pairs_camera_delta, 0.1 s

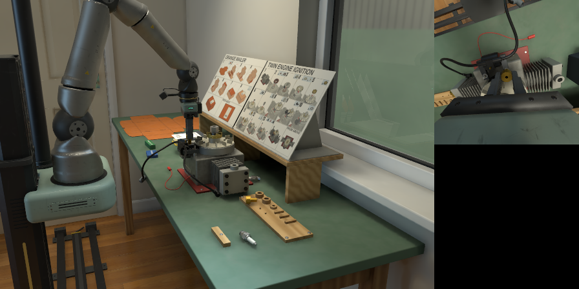R -98 -36 1411, 1 96 29, -19 -28 94, 24. Base. Camera 539, 0 -96 -29

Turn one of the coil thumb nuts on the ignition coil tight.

position x=+0 y=-1 z=-1 rotation rx=+0.1 ry=+25.9 rz=+7.8 grip=-24 | base forward=+0 left=+0 turn_left=+0.0
